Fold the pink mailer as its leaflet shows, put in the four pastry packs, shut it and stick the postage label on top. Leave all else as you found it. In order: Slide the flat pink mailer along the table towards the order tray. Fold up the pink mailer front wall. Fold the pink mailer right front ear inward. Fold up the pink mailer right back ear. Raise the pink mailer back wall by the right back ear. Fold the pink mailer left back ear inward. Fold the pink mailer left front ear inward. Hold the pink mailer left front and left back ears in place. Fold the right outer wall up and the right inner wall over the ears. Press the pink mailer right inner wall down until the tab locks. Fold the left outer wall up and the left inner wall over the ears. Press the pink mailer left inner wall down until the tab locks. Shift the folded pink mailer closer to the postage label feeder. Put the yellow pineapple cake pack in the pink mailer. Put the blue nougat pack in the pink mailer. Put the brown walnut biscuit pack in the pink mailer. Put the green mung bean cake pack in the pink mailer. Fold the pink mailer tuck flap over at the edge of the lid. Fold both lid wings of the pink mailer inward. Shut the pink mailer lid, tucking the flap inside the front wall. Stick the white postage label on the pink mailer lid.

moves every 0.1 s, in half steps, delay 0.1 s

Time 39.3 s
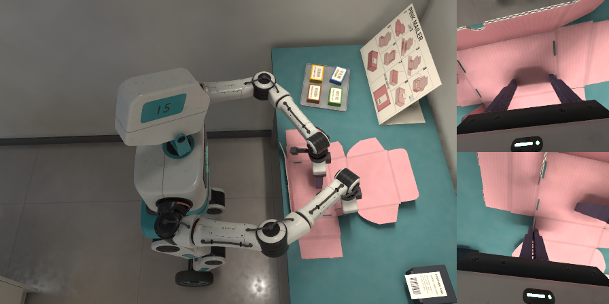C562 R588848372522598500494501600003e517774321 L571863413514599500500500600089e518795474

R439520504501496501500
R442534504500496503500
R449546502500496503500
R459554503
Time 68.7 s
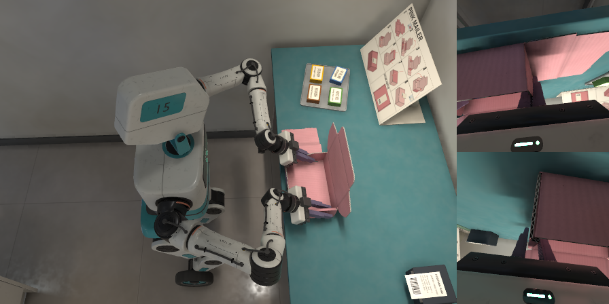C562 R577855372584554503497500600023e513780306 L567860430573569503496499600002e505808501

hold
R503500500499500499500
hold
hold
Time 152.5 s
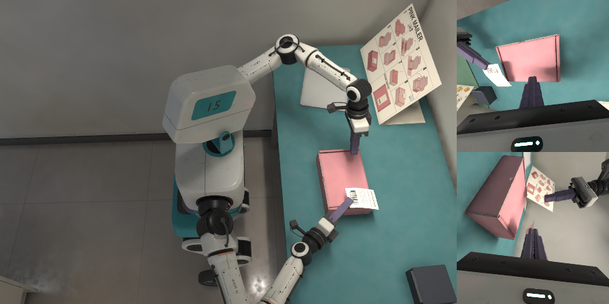C562 R588828377570512571510401507000e502802268 L598823415510594466496534594000e541770491

R460510594500500503500 L510528457
R466522581499500504500 L508534453
R481536547499500507500 L505538453
R491548519 L502540453e513512468
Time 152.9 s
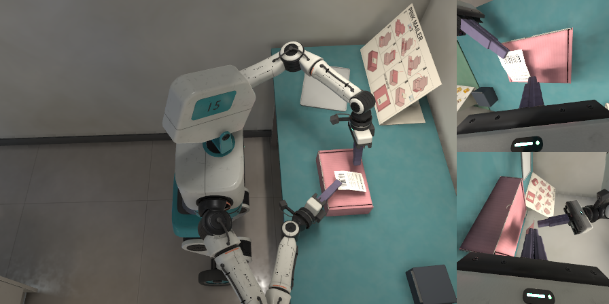C562 R581831393570514570512401508000e515806275 L600830406510594466496534594000e545773484

R496552504500500506500 L501538455e511508467
R500538500500500506500 L502540469
R500516500 L501544487
L501542499
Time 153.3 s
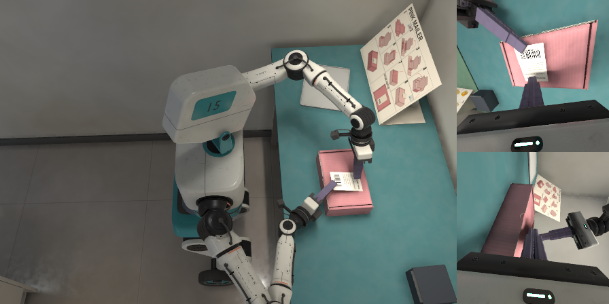C562 R580840394569517570516402508000e516810276 L601839398510594467496534594000e547776479

L499540501
L500528500
hold
hold
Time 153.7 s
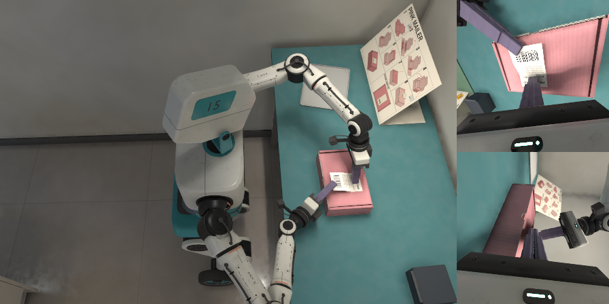C562 R580840395569517570516402508000e516810276 L601845398510593466496534594000e547779479

R500500500500500500513
hold
hold
hold
hold
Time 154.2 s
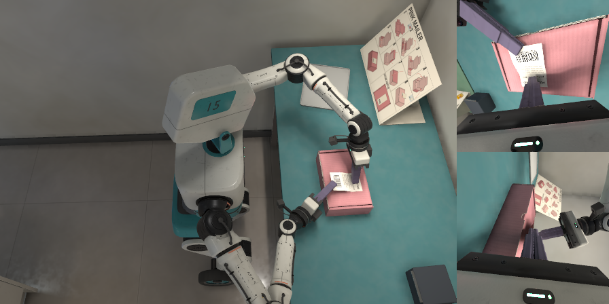C562 R580840395569517570516402508013e516810276 L601845398510594466496534594000e547779479

hold
R497500494
R485496481
R469492466500500500507
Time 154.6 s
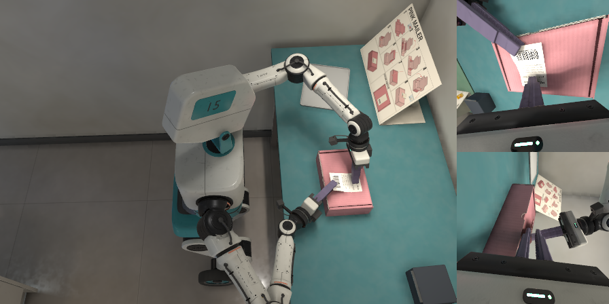C562 R579840393569517570516402508013e514809275 L601845398510593466496535594000e547779479

R463486452
R468480440500500500506 L499504501
R483466421 L490490502
R497458412501500501504 L482480499
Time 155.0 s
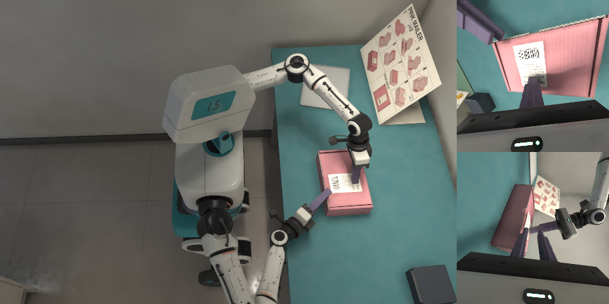C562 R573835379569517570516402508026e497802266 L600844398510594466496534594000e547778480

R501462428 L477484498
R502472448500498500500 L477496501
R504476455 L479502502
R504478455 L479504499
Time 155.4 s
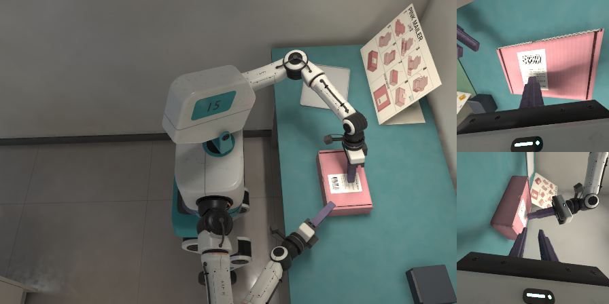C562 R573828366569517571516402508030e481794263 L595842398510594466496534594000e546777482

R501480460 L483506498e497494506
R502484469 L490510499e499498504
R502486474 L494512500e497502503
R502488474 L494514500e500506503
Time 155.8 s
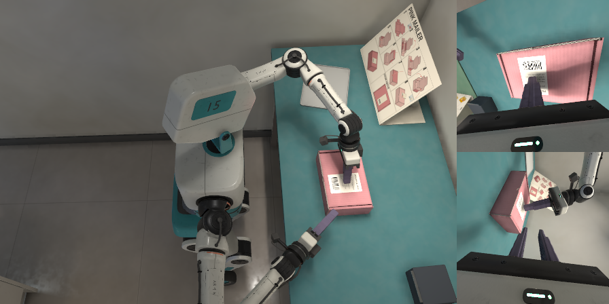C562 R573824358569517570516402508030e473791263 L592844397510594466496534594000e546776484

R501490479 L493504499e499498501
L487486499
L474480498
L459488497
